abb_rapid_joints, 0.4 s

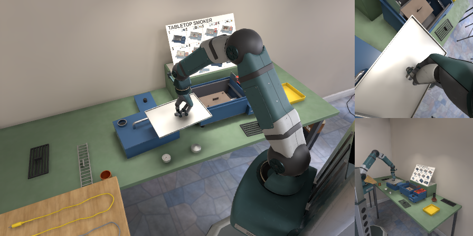R joints 18 35 98 51 109, 562 -137 201, 31 50 -81, -52 -63 -58, 0, tips 38 62 113, 21 49 122, 5 41 112. Torso joints 650. Base. Camera 76 519 960, 43 -58 -69, -82 -57 -3
MoveAbsJ [18.3,34.7,98.2,50.9,108.6], vmax, fine, tool0;
g_MoveTo 0.0;
Set_thumb [38.2,61.8,112.6];
Set_index [20.6,49.2,121.8];
Set_middle [5.3,41.2,111.7];
Set_torso [649.5];
Set_base [0.0,0.0,0.0];

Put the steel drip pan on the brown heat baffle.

MoveAbsJ [28.9,36.3,90.7,58.1,101.0], vmax, fine, tool0;
Set_thumb [15.4,57.1,116.9];
Set_index [21.3,46.7,120.2];
Set_middle [5.3,41.1,111.7];
Set_base [-0.1,0.0,0.0];
